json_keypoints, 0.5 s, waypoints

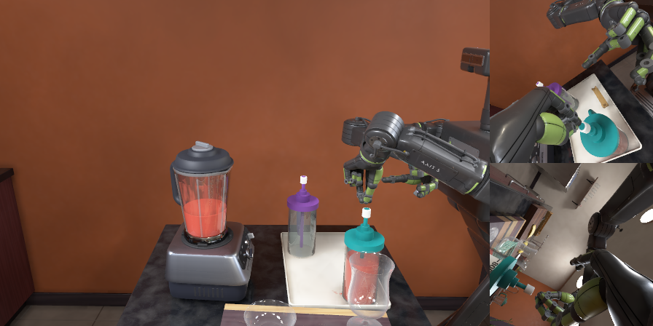R 374 212 1221, 90 43 -3, -43 90 6, 96, tips 15 -8 124, 24 103 125, 6 102 126, -10 40 66, -21 39 60. L 486 264 1209, 0 0 -100, 0 100 0, 0, tips 15 -46 122, 23 -49 125, 5 -48 124, -10 -43 56, -22 -42 51. Base. Camera 814 1151 1604, -4 -95 -31, -100 4 -1
{"right": {"points": [265.6, 159.8, 1224.2, 398.7, 159.7, 1217.3, 348.8, 263.9, 1224.3], "thumb": [14.7, -8.2, 124.2], "index": [24.1, 103.4, 125.1], "middle": [6.4, 101.7, 126.1], "ring": [-9.8, 40.2, 66.0], "little": [-21.5, 38.8, 59.7]}, "left": {"points": [485.5, 264.1, 1329.4, 485.7, 273.6, 1209.4, 485.8, 253.6, 1209.5], "thumb": [14.6, -46.1, 122.5], "index": [23.1, -48.8, 124.8], "middle": [5.3, -48.1, 123.7], "ring": [-10.5, -42.9, 56.0], "little": [-22.2, -42.0, 51.3]}, "base": [0.0, 0.0, 0.000]}

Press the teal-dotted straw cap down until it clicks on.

{"right": {"points": [234.5, 146.6, 1243.3, 367.6, 146.5, 1236.7, 317.4, 250.9, 1243.6], "thumb": [14.8, -11.6, 123.4], "index": [24.0, 105.6, 124.0], "middle": [6.3, 106.0, 125.7], "ring": [-9.8, 40.6, 65.8], "little": [-21.1, 38.9, 59.2]}, "left": {"points": [458.1, 251.7, 1415.3, 458.6, 309.1, 1295.0, 459.1, 193.1, 1295.7], "thumb": [15.4, 12.3, 123.4], "index": [23.9, -105.6, 124.2], "middle": [6.5, -105.8, 125.6], "ring": [-10.2, -40.4, 65.7], "little": [-20.6, -39.1, 58.6]}}
